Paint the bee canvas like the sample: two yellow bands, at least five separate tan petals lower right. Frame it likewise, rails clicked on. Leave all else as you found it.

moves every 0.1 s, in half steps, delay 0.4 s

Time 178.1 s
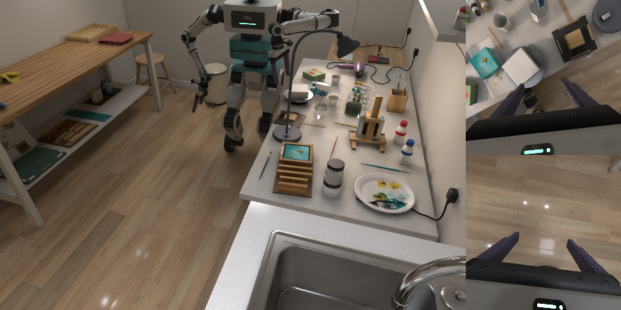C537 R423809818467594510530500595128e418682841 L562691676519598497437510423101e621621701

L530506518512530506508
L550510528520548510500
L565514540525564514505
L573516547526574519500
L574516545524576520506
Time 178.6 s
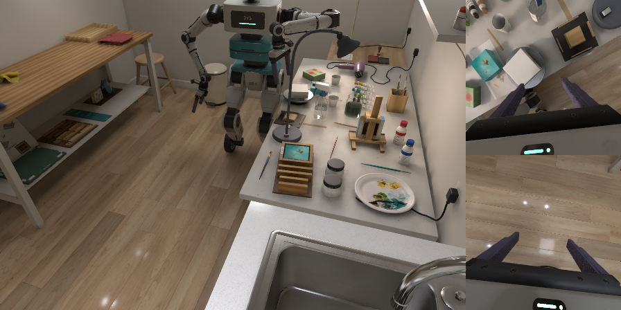C537 R423809819467594510530500595128e418682841 L564691678518598499432511428102e622622701

L574514545523576523500
L574514545523576525506
L574514545518576529500
L576514544515570528500
L580520546513548515500
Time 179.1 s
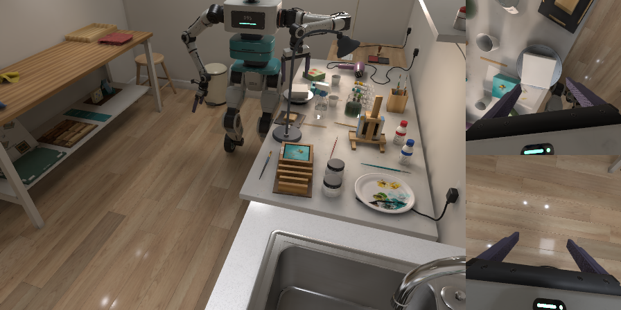C537 R423809819467594510530500595128e418682841 L583695689505599513401507485120e642629717

L584530546510520500500
L588538548505494487500
L587538546503476476500e514518564
L569530534501474477500
L547522521500480483500
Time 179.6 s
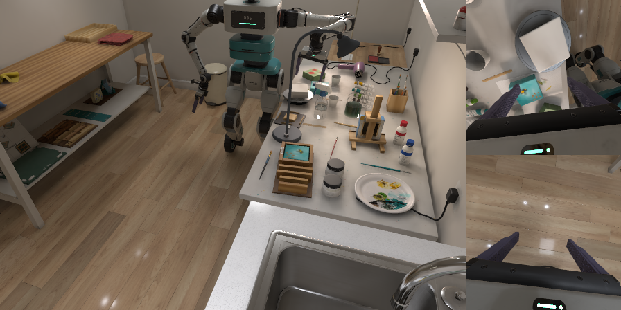C537 R423809819467594510530500595128e418682841 L604700701496596528410485540126e655636738

L524512513500490490500
hold
hold
hold
hold
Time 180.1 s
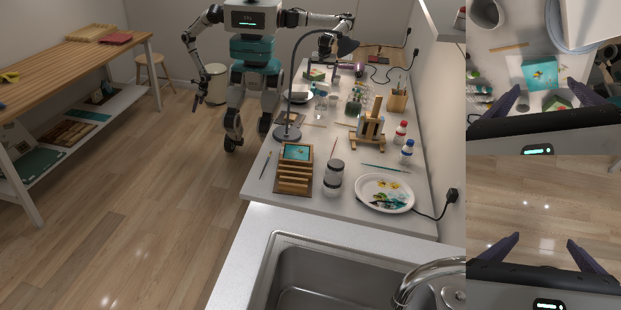C537 R423809819467594510530500595128e418682841 L622708711506595530403499524126e659640753

hold
hold
L502508506
L505518514
L506532518
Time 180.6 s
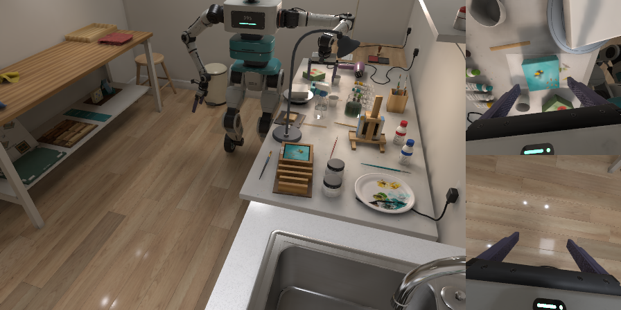C537 R423809819467594510530500595128e418682841 L622708711507595530403500524126e659640754

L506546518500500500497
L504548512
L501542504
L499530498
L502516499
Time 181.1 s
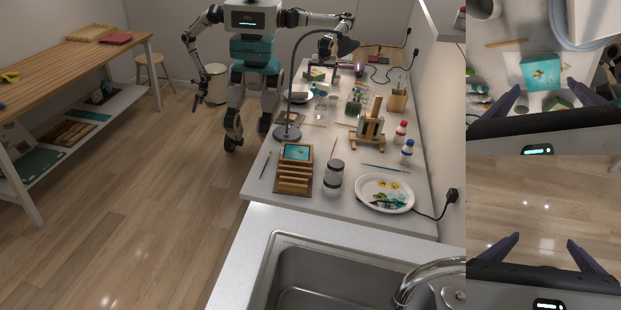C537 R423809819467594510530500595128e418682841 L623715714507595530403500524126e659640756

L502506499
hold
hold
L500500500500500500460
L500500500500500500460
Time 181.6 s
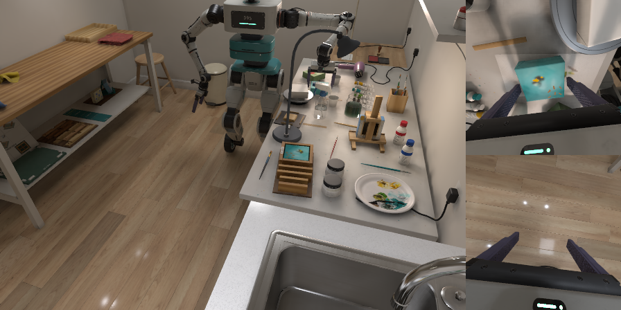C537 R423809819467594510530500595128e418682841 L624722715507595530403500524123e659639755

L500500500500500500460
hold
L500498500500500500460
L500498500500500500490
L500500500500500500490
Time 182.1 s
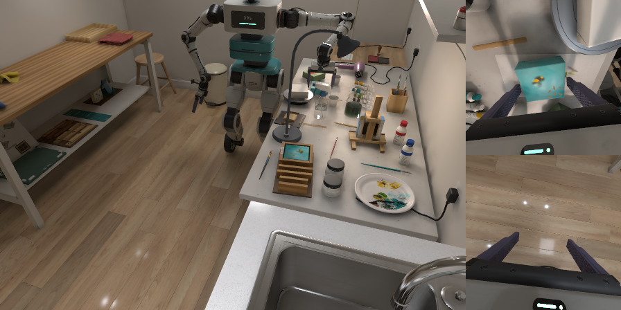C537 R423809819467594510530500595128e418682841 L624722715507595530403500524122e659639755

L500500500500500500490
hold
hold
hold
hold
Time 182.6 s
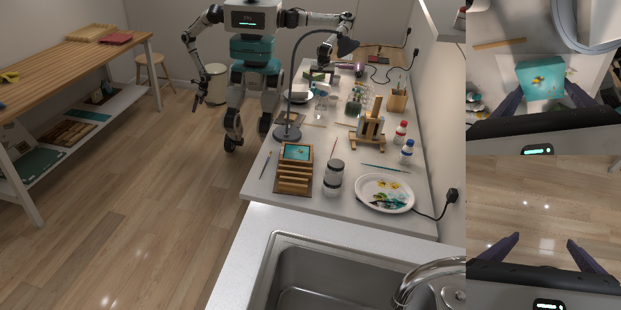C537 R423809819467594510530500595128e418682841 L624722715507595530403500524102e659639755

hold
hold
hold
L500488500
L499472498500502500500
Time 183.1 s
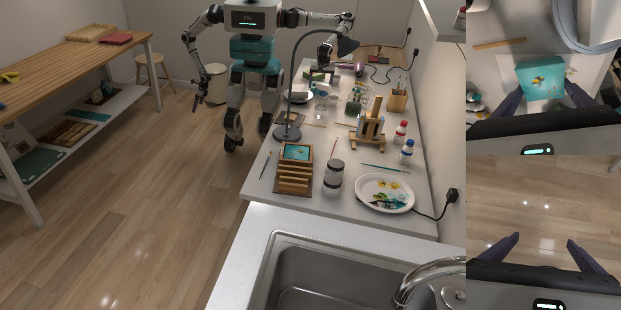C537 R423809819467594510530500595128e418682841 L624722715507595530403500524102e659639755

L499450491495514503500
L497430482489530508500e502510523
L492418469482550513500e502516523
L485418454476566515500e500514514
L469432439481572511500e497498472
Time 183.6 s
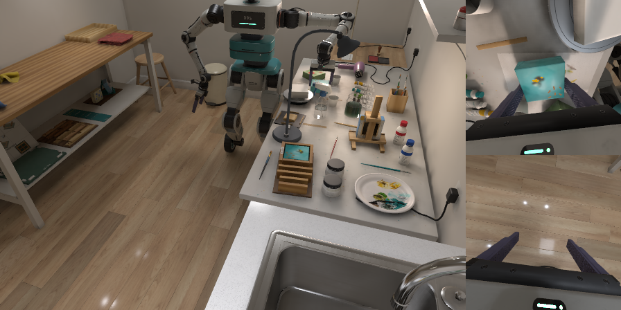C537 R423809819467594510530500595128e418682841 L624718714507595529403500526102e659639756

L455450426487570507500e491486433
L442464419494566502500e483478404
L435470416494564499500
L431474414497564495500
L430480415497564492500
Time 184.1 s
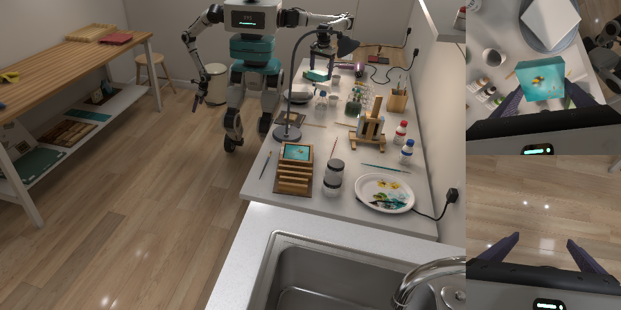C537 R423809819467594510530500595128e418682841 L618698702507599508431499573102e659641758

L426490417496562488500
L424498421496562483500
L423502423498562480500
L427502425500558480500
L443500440500544486500
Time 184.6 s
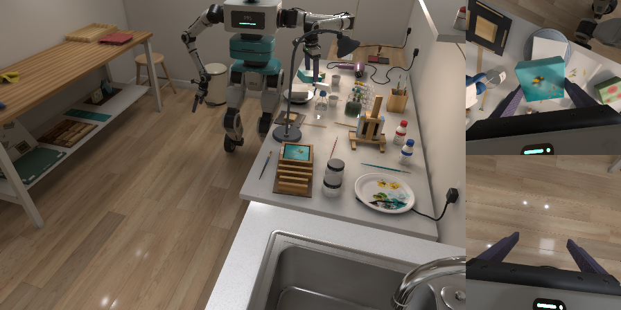C537 R423809819467594510530500595128e418682841 L598691677515599499492503600102e647631724

L462500461499530488500
L483500483498516494500
L495500493
hold
hold
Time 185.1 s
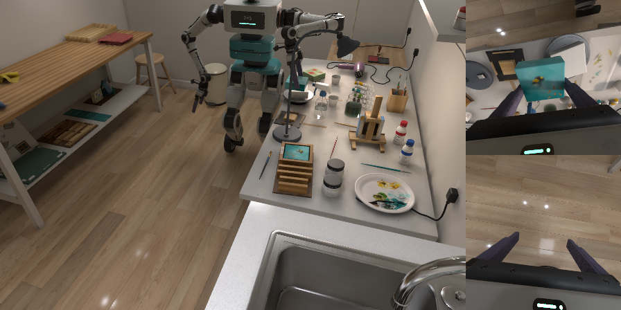C537 R423809819467594510530500595128e418682841 L582691661527596489536500593102e630627706

hold
hold
hold
L497504485
L491508467
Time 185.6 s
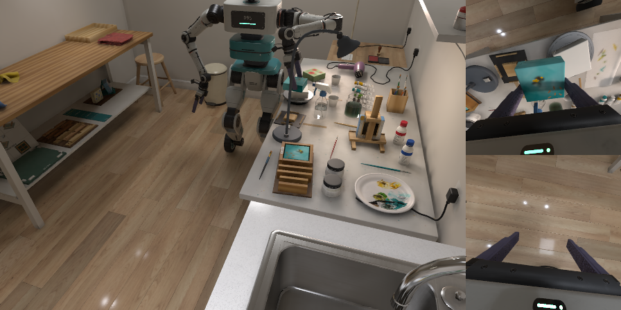C537 R423809819467594510530500595128e418682841 L580691659528595487541500591102e627627703

L485514444e464498477
L479520426501498502500e453500472
L476524419e444504469
L479530422498500501500
L484540436
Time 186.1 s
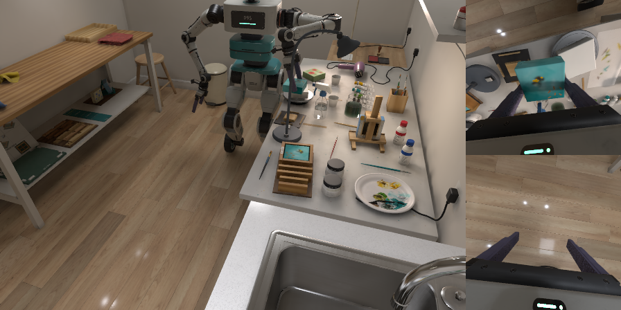C537 R423809819467594510530500595128e418682841 L579693654528595488540500592102e625627702

L487550450
L489556461
L491556470
L494550482
L499542491
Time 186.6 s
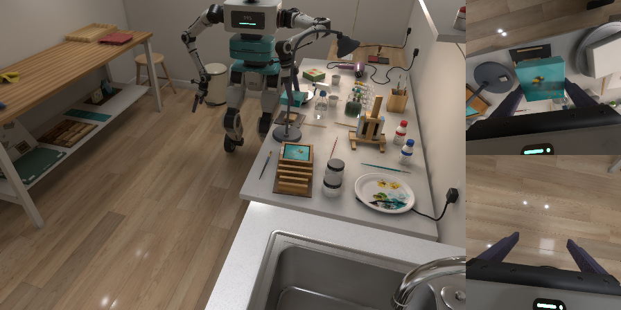C537 R423809819467594510530500595128e418682841 L574702635528595489539499592102e610629694

L500534497
L500528500
L500524503
L500520500
L500516500
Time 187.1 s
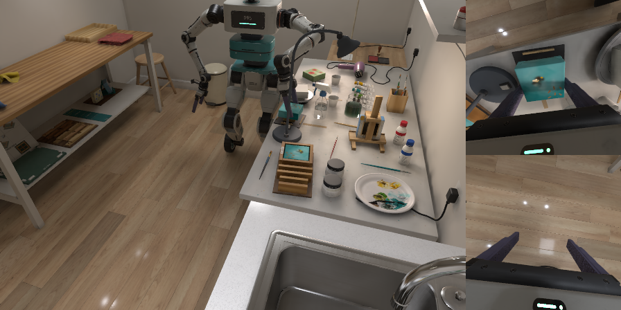C537 R423809819467594510530500595128e418682841 L572715629528595488540500592102e603636691

L500512500
hold
hold
hold
L500502500501500502517
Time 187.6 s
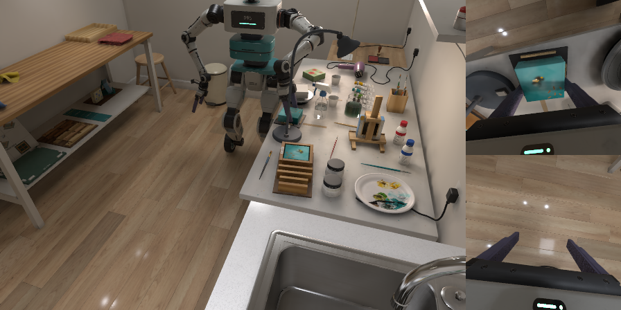C537 R423809819467594510530500595128e418682841 L572721629528595488540500592102e603639691

hold
hold
L500502500500500500500
hold
L500500500
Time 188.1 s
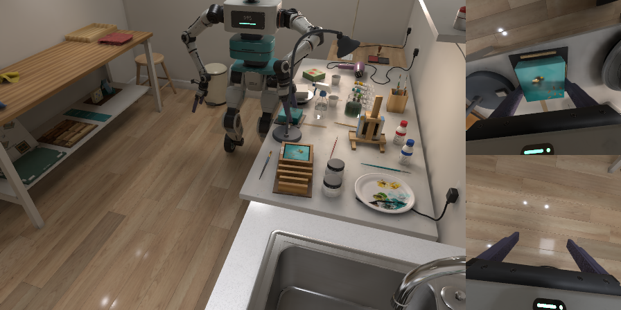C537 R423809819467594510530500595128e418682841 L572721629528595488540500592102e602639691

L500494500
L500482500
L500462500
L500446500
L489440505498496501497
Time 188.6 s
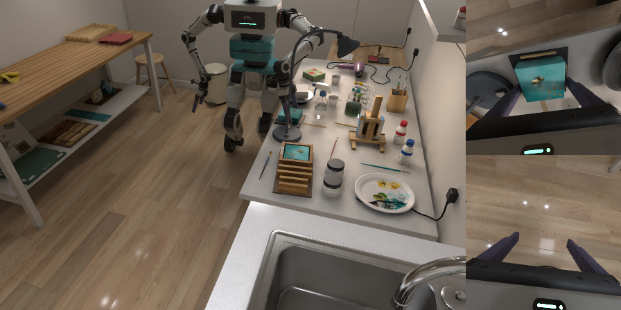C537 R423809819467594510530500595128e418682841 L572721629528595488540500592119e602640691

L469448515497490502500
L444460525493484505500
L421474537491478509500
L408482543490472510483
L404486544488466511500
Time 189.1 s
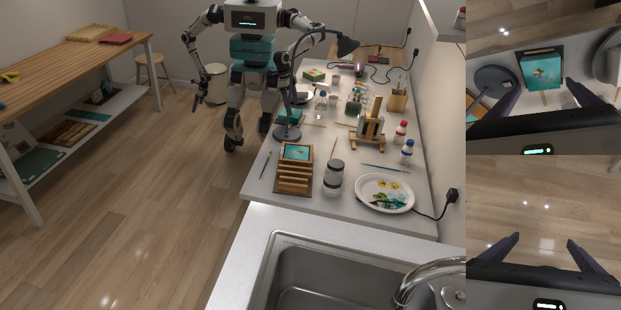C537 R423809819467594510530500595128e418682841 L569708630527596488536502593119e604634692

L407486542488456514484
L413488540486446518500
L417490539483436522482e470492496
L419490538483430522500
L421488537485430523482
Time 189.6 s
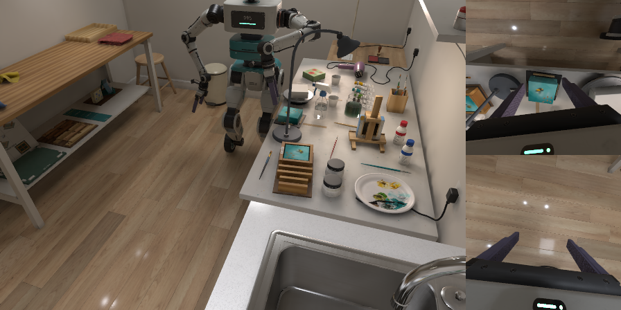C537 R423809819467594510530500595128e418682841 L548703640523596485511513598088e597632690

L421490537485430523500
L421490537486428525483
L421490537489428525500
L433492530491440521493
L452494522493456515500
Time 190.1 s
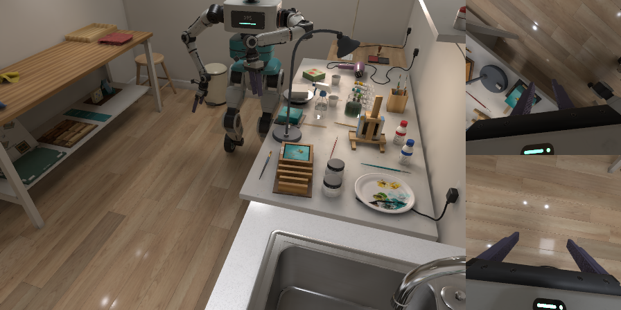C537 R423809819467594510530500595128e418682841 L523699652513597480443524579046e585631689

L472496513497474510500
L489498505499490506500
hold
L502500499500500500500
hold
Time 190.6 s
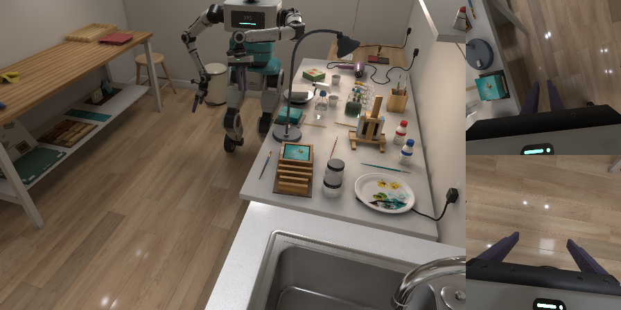C537 R423809819467594510530500595128e418682841 L507697659507597478410516541022e576631689

B502500500
B505500498
B510500496
B515500494
B521500493
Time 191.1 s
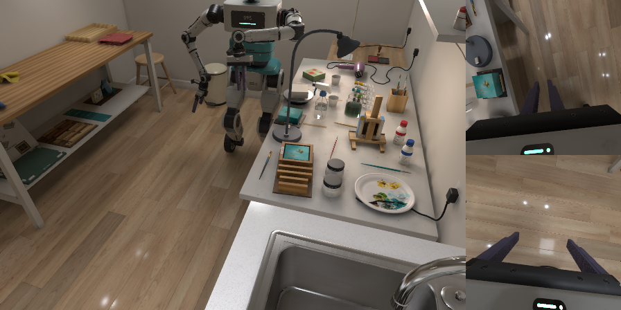C537 R423809818467594510530500595128e418682841 L507697659506597478410515540022e576631689

B526500491
B531500489
B535499487
B539499486
B544499485
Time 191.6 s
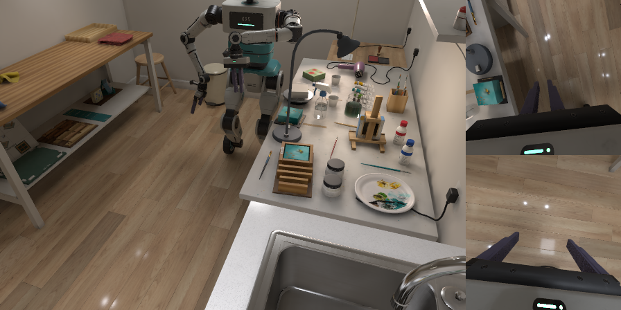C537 R420809812468594511533500595128e416682835 L501697651506597477411515542022e571631679

B548500483
B552499481
B555499480
B559499479
B562499478
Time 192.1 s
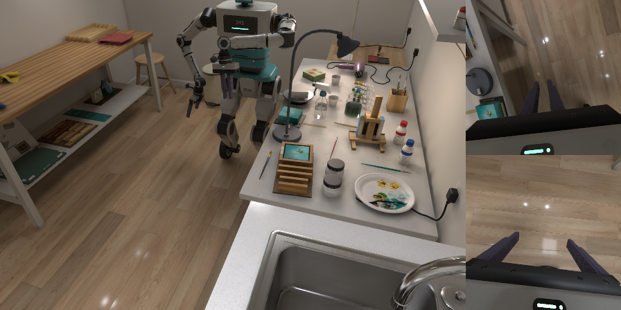C537 R414809799468594512537500593128e412682823 L487697634505597477413515547022e560631661

B564498477
B566498476
L498500501 B569498475
B571499474
B572499474
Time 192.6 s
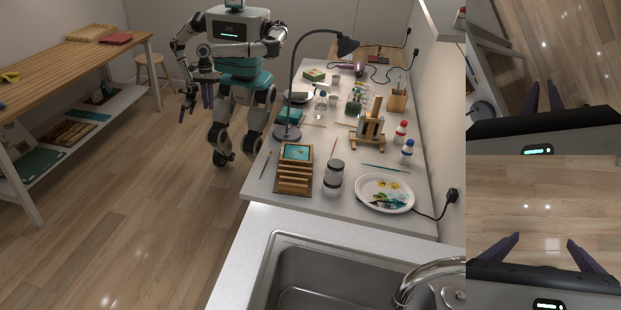C537 R402809775469594515545500589128e401682799 L460697605503597477417515554022e533631623

R501500502 B572498474
B573498474
B573498473
B573498473
B573498474
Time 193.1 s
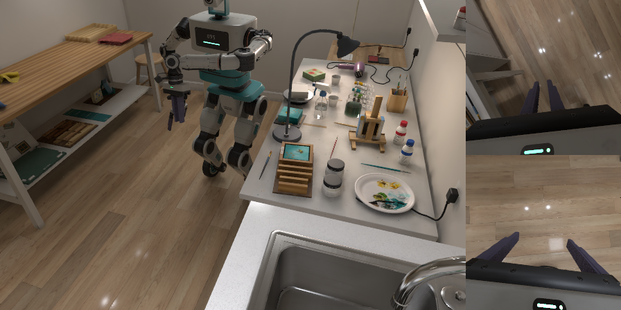C537 R389809754471594518553500585128e391682779 L431697579501597477423515561022e509631594

B572499474
B570499475
B569498475
B567498476
B564499477
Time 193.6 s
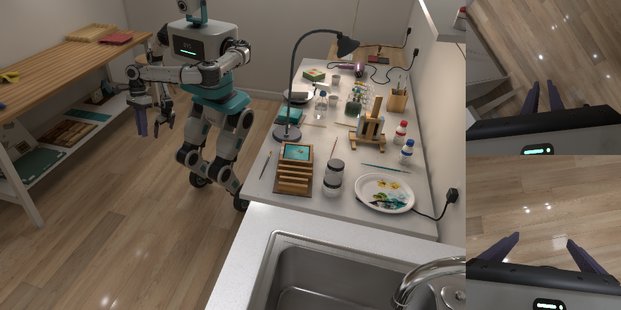C537 R369809729473594521562500578128e372682751 L391697550498597477430515570022e466631553

B561499478
B558499479
B555499480
B552499481
R499500498 L502500499 B548499483
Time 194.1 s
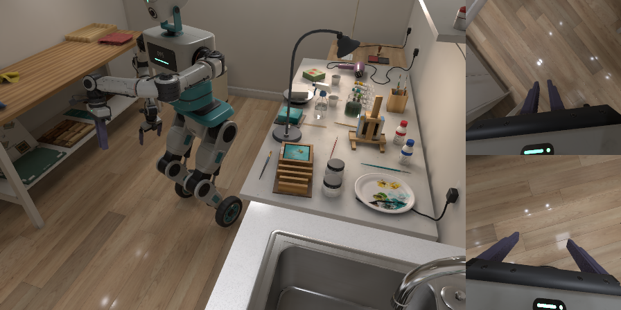C537 R352809711475594523569500573128e359682735 L359697531496597477436515575022e438631530

B544499484
B539499486
B535500488
B530500489
B525500491
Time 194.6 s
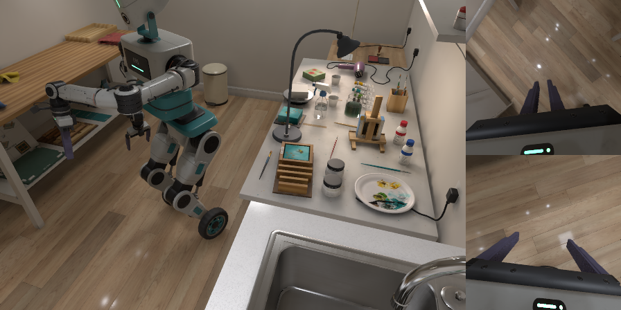C537 R335809696477594525574500567128e342682718 L328697516495597477442515580022e403631507

B520500493
B515500494
B510500496
hold
B501500502
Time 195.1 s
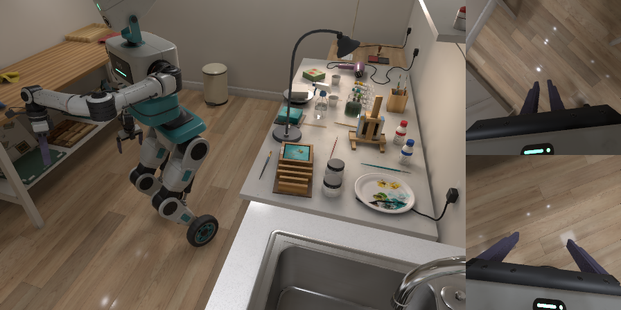C537 R326809689478594526577500564128e334682710 L312697509494597478445515582022e387631497

B501500506
B503500512
B505500518
B506500524
L502500499 B506500529
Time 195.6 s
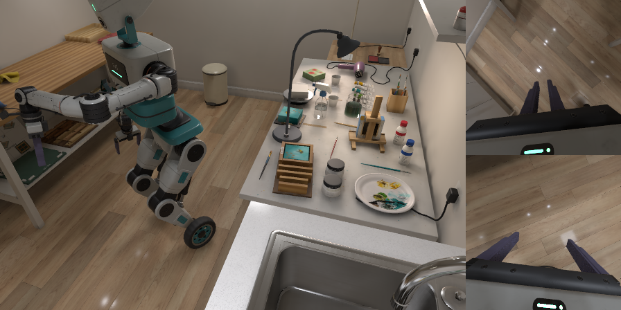C537 R324809687478594526577500564128e332682709 L310697508493597478446515582022e384631496

B507500535
B509500540
R499500498 B511501545
B511501549
B512501554
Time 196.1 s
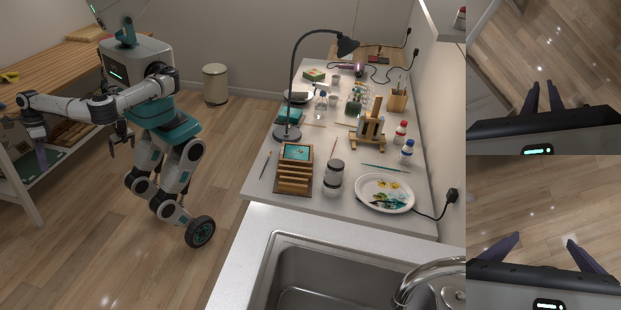C537 R314809677475594524570500572128e320682699 L319697497496597477437515577022e394631492

B513500559
B514500563
L502500499 B515501566
B515501569
B516501573
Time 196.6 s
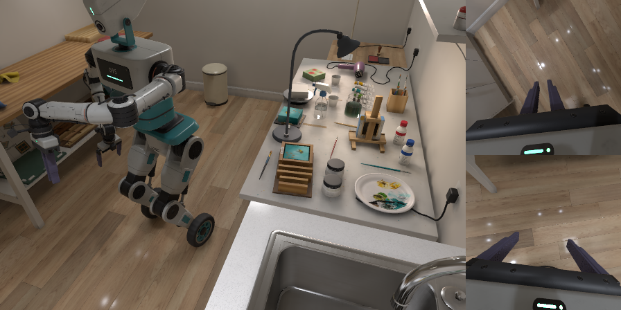C537 R299809654471594518554500584128e300682677 L338697478500597477424515563022e413631488

B517501576
R499500498 B518502578
B518502580
B518501582
B518501583
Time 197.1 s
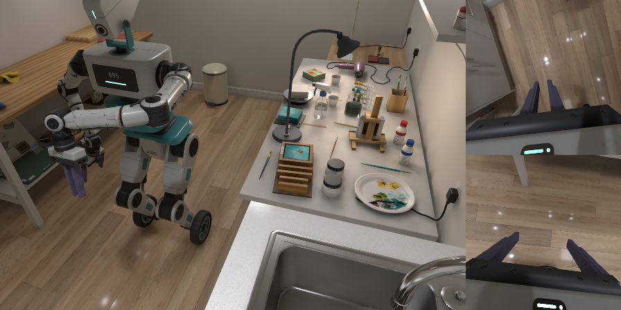C537 R286809622468594511533500594128e284682649 L367697461506597477411515543022e435631488

B518502584
B519502584
B519501584
B518501584
B518501584
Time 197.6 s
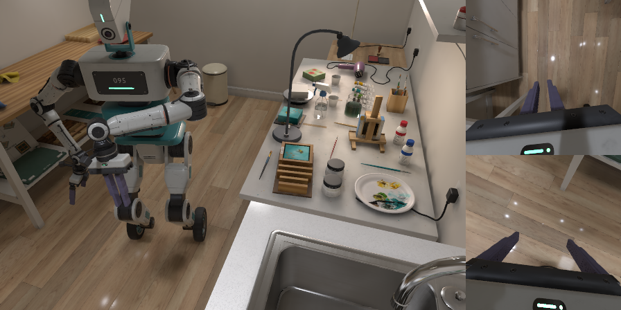C537 R282809578466594501502500600128e272682603 L409697450512597480402515513022e464631497

L501500502 B518502583
B518502581
B518501579
B517501577
B516501574
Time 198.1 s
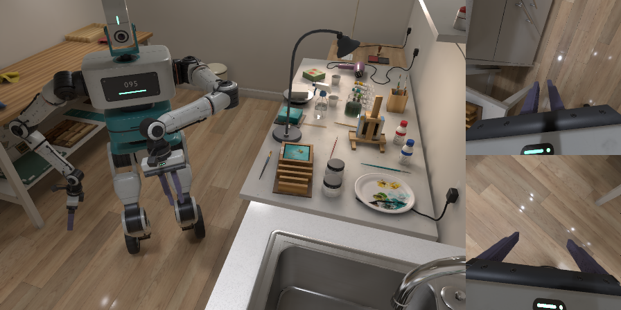C537 R294809530468594489467500594128e277682545 L458697454518597486404515478022e495631520

B516501571
B515501568
B514501564
B513501560
R498500501 B513500556
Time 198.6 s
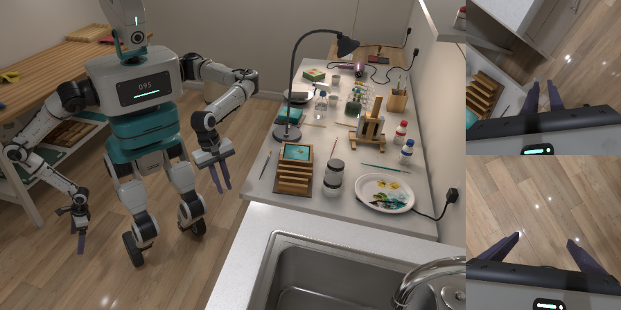C537 R316809495472594480441500581128e295682505 L495697470522597492414515451022e512631544

L499500498 B512500552
B510500547
B509501542
B508501537
B507500532
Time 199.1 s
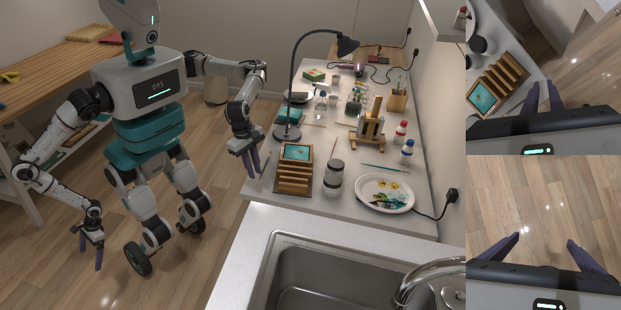C537 R340809474478594474424500565128e317682478 L519697489523597497427515433022e519631565

B506500526
B505500521
B503500515
R498500501 L499500498 B502500509
hold
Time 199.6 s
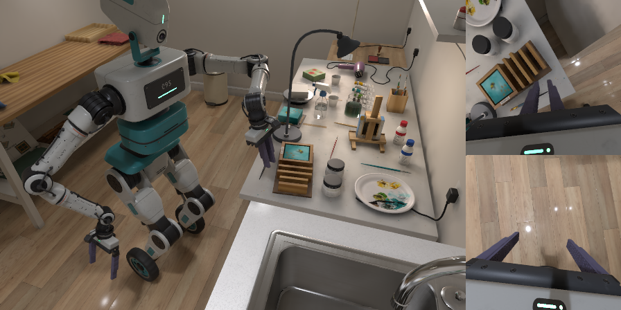C537 R355809464481594472417500555128e330682467 L531697502523597500436515424022e521631576

hold
hold
hold
hold
L510504493497494500500
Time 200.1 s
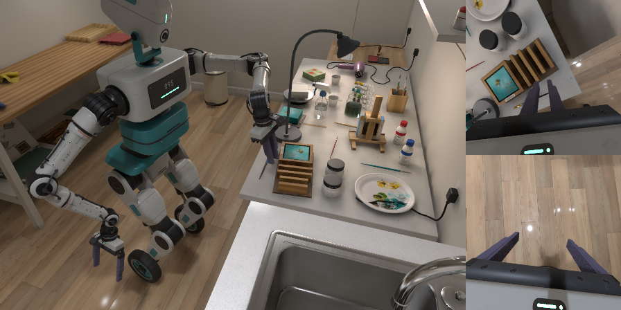C537 R359809462482594471415500552128e336682462 L534697506523597501440515422022e522631581

L522508482494484499500
L538514468490472500500
L552520456486464500500
L560522453483460500500
L558520454483460500500
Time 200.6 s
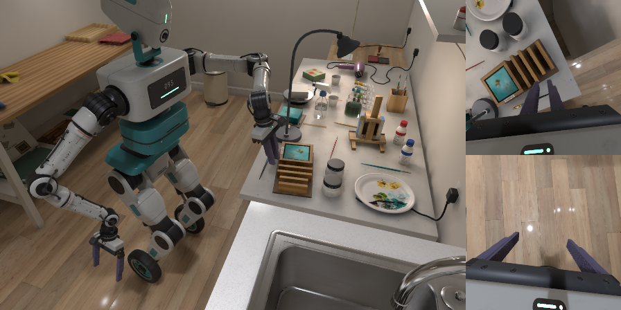C537 R359809462482594471415500552128e336682462 L536698505523597501442514420022e522632581

L543514464487470499500
L527510476492480499500
L515504487
L507502495497498500500
L502500499
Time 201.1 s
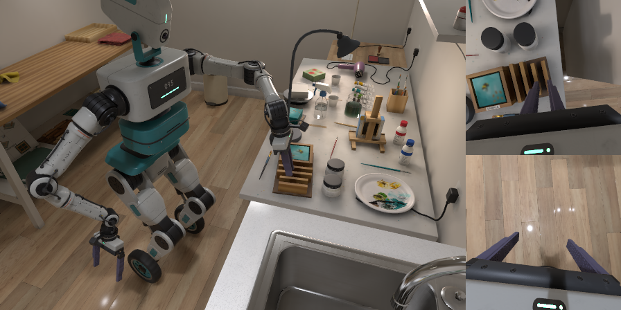C537 R359809462482594471415500552128e336682462 L550703494523597496473503404022e518636571

hold
hold
hold
hold
L503512500
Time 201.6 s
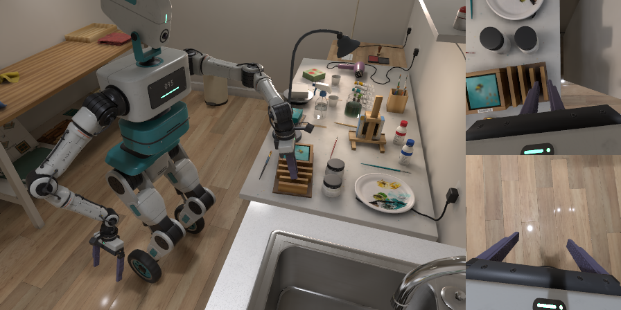C537 R359809462482594471415500552128e336682462 L552704492523597495479500402022e516637568

L506524498
L509536499
L509540499
L506534498
L502526499
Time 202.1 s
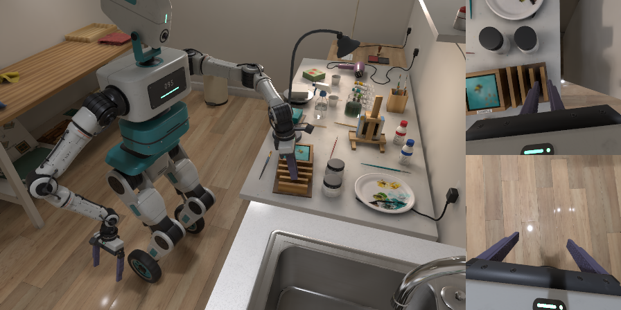C537 R359809462482594471415500552128e336682462 L553706492524597495479500402022e516638567

L499518498
L500512500
hold
hold
L500500500500500500479
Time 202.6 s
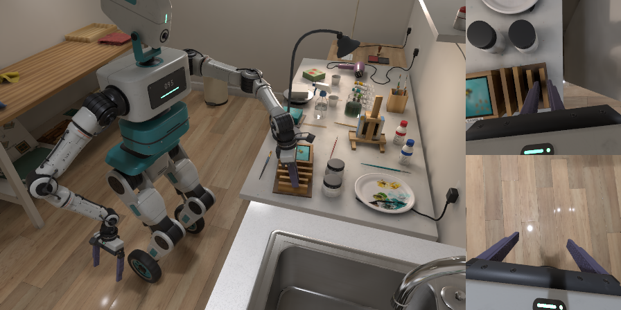C537 R359809462482594471415500552128e336682462 L554715491524597495479500402022e515643566

hold
hold
hold
hold
hold
